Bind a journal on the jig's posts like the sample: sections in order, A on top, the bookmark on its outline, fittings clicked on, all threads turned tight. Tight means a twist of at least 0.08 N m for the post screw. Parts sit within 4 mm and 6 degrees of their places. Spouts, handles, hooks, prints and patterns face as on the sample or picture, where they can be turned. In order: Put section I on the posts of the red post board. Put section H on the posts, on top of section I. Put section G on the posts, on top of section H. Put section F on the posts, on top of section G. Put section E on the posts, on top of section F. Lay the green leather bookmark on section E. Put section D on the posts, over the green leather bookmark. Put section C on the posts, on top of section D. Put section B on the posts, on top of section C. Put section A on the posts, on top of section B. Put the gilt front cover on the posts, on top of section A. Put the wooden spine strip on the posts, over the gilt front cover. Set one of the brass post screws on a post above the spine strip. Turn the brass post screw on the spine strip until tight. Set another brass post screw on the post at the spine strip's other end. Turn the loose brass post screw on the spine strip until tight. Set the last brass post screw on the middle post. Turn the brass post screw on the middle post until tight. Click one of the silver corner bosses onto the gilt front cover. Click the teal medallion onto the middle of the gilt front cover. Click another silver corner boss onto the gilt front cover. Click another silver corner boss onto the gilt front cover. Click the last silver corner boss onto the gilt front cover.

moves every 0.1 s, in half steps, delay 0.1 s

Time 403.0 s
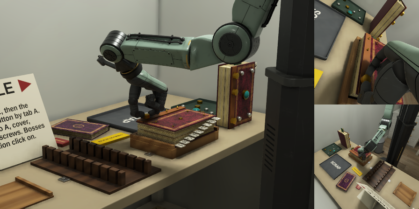C515 R494612629499600501584500554007t522538628i524572631m508554576r487552567e549545571

R499502498497528500500
R500502500497516500500
hold
hold
Rt501505499i501494497
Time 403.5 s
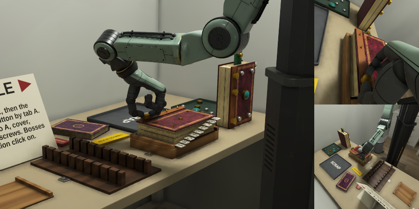C515 R494612629500600500593500538007t522537628i524572631m508554576r487552567e543542575

Rt500501499i500498499
Rt500499500i500501500
hold
Rt500499500i500501500
R500500500t500499500
Rt500496501i500503500
Rt500496500
hold
Rt500501500i499502500m500499506r500498505
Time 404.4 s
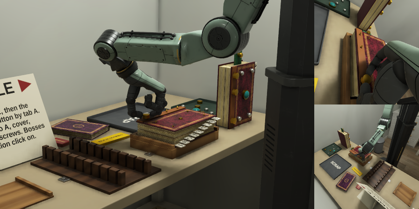C515 R494612628500600500593500538014t522533628i524577631m508554576r487552567e543542575

Rm500500507r500499506
R500500500500496500500m500500507r500499506
R500500500500490500500m500500507r500499507
R500500500500478500500m500499506
R503500500500464500500m500499505r500499505
